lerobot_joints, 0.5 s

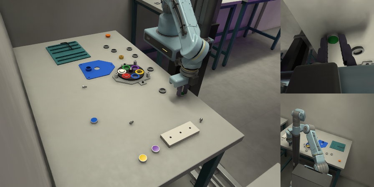R joints -42 57 29 78 -48 61 -27, 382 524 17, 0 0 -100, 100 0 0, 23. Torso joints 530. Base. Camera 923 1000 543, -44 -65 -62, -85 52 6
{"j1.pos": -42.3, "j2.pos": 57.4, "j3.pos": 29.3, "j4.pos": 78.5, "j5.pos": -47.8, "j6.pos": 61.2, "j7.pos": -26.8, "grip.pos": 32, "t1.pos": 530.3, "forward.pos": 0.0, "left.pos": 0.0, "turn_left.pos": 0.0}

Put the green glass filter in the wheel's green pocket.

{"j1.pos": -39.3, "j2.pos": 52.6, "j3.pos": 30.2, "j4.pos": 81.8, "j5.pos": -46.7, "j6.pos": 62.8, "j7.pos": -29.2, "grip.pos": 19, "t1.pos": 530.3, "forward.pos": 0.0, "left.pos": 0.0, "turn_left.pos": 0.0}
